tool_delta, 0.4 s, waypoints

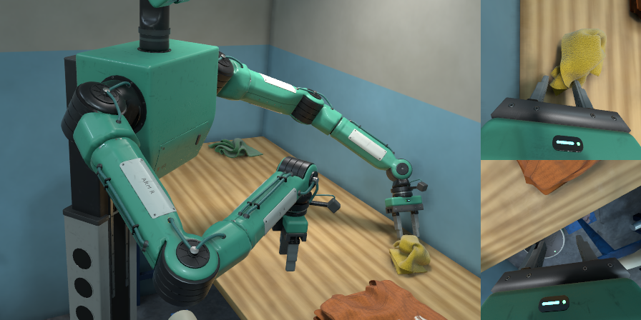R 152 676 1096, -1 100 -1, 13 -1 -99, 62. L 593 841 1542, 15 85 -51, -96 -1 -29, 50. Base. Camera 1696, 2 37 93, 100 -6 0

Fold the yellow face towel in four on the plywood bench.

R500500500 L503498516500500500500 B500500500
